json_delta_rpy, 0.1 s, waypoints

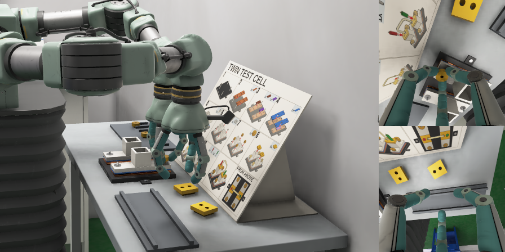R 411 -380 100, 0 1 -100, -61 -79 -1, 55, tips 0 -35 146, 31 17 147, -31 18 147. L 448 -125 48, 0 0 -100, -56 -83 0, 18, tips 0 17 146, 14 -7 145, -16 -8 146. Base. Camera 10 -1537 535, 32 91 -27, 95 -32 4

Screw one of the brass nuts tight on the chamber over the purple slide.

{"right": {"position": {"x": -0.1, "y": 0.0, "z": -0.1}, "rotation": {"roll": -0.3, "pitch": -0.1, "yaw": -0.4}, "thumb": {"thumb_x": 0.0, "thumb_y": 0.0, "thumb_z": 0.5}, "index": {"index_x": -0.3, "index_y": 0.0, "index_z": 0.3}, "middle": {"middle_x": 0.0, "middle_y": -0.1, "middle_z": 0.5}}, "left": {"position": {"x": -0.6, "y": 0.6, "z": 1.1}, "rotation": {"roll": 0.1, "pitch": 0.0, "yaw": -5.3}, "grip": 0.03, "thumb": {"thumb_x": 0.0, "thumb_y": -23.5, "thumb_z": -13.7}, "index": {"index_x": -28.3, "index_y": 15.9, "index_z": -20.8}, "middle": {"middle_x": 31.9, "middle_y": 15.2, "middle_z": -23.0}}, "base": {"forward": -0.7, "left": 0.7, "turn_left": 0.0}}
